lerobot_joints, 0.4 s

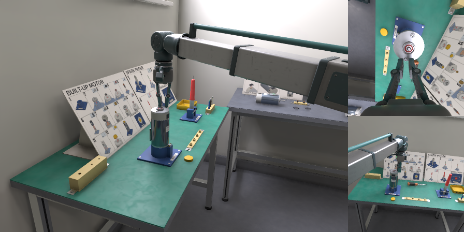R joints 24 95 189 189 0 -95 48, 809 -345 211, 0 0 -100, 96 29 0, 12. Torso joints 651. Base. Camera 452 498 500, 33 -88 -35, -93 -35 2
{"j1.pos": 24.5, "j2.pos": 95.3, "j3.pos": 189.0, "j4.pos": 189.0, "j5.pos": 0.0, "j6.pos": -95.4, "j7.pos": 48.4, "grip.pos": 13, "t1.pos": 650.9, "forward.pos": 0.0, "left.pos": 0.0, "turn_left.pos": 0.0}

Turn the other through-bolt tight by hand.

{"j1.pos": 24.2, "j2.pos": 95.3, "j3.pos": 190.1, "j4.pos": 190.1, "j5.pos": 0.0, "j6.pos": -95.3, "j7.pos": 21.8, "grip.pos": 8, "t1.pos": 650.9, "forward.pos": 0.0, "left.pos": 0.0, "turn_left.pos": 0.0}
